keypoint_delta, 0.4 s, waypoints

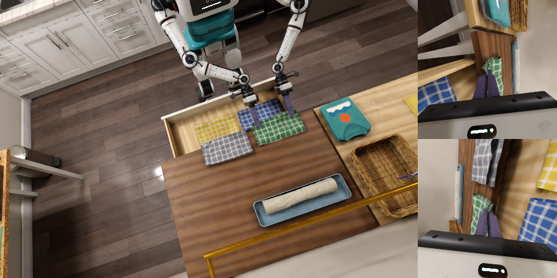R 110 1164 497, 26 49 -83, -15 87 47, 5. L 295 1162 554, 27 50 -83, 15 -87 -47, 4. Base. Camera 1976, -13 93 34, 99 14 0

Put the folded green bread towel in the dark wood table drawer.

R498471500500504502501496497 L499472503498506502500498498 B500500500
